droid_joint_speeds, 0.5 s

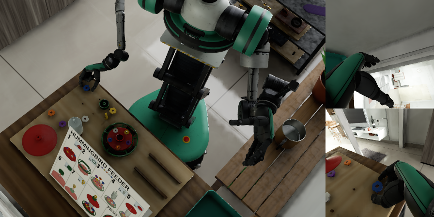R joints -36 45 -16 116 -40 -62 164, 328 -363 38, 74 9 -67, 12 -99 0, 26, tips 15 19 124, 15 75 126, 7 44 74, -10 40 66, -21 39 59. L joints 51 23 12 120 24 -88 110, 530 322 673, 83 -55 10, -55 -78 31, 96, tips 15 12 123, 21 -106 124, 4 -106 125, -13 -107 122, -28 -104 102. Torso joints 377. Base. Camera 1011 224 1628, -43 -13 -89, -47 88 10

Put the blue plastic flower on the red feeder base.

[0.00, 0.00, 0.00, 0.00, 0.00, 0.00, 0.00, 0.83, 0.000, 0.012, 0.000, 0.001, -0.012, 0.000, 0.000, 0.000, 0.000, 0.000, 0.000, 0.000, 0.000, 0.000, 0.000, 0.00, 0.00, 0.00, 0.00, 0.00, 0.00, 0.00, 0.00, 0.000, 0.000, 0.000, 0.000, 0.000, 0.000, 0.000, 0.000, 0.000, 0.000, 0.000, 0.000, 0.000, 0.000, 0.000, -0.001, 0.000, 0.000, 0.000]
